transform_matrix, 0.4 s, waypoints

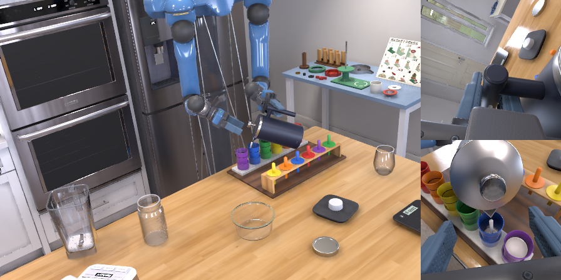R 480 -183 196, 56 63 -53, 80 -58 16, 94. L 588 -44 270, 99 -5 -15, -16 -28 -95, 24. Base. Camera 2049 -1092 1049, -81 39 -44, 48 87 -11
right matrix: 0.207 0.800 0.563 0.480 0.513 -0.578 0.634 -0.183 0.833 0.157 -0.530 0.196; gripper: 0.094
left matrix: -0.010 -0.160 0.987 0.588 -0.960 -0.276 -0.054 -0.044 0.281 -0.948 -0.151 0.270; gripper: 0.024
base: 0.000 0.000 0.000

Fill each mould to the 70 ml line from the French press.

right matrix: 0.205 0.806 0.555 0.479 0.512 -0.572 0.641 -0.183 0.834 0.153 -0.530 0.196
left matrix: 0.016 -0.147 0.989 0.584 -0.962 -0.274 -0.025 -0.043 0.274 -0.951 -0.145 0.273; gripper: 0.000
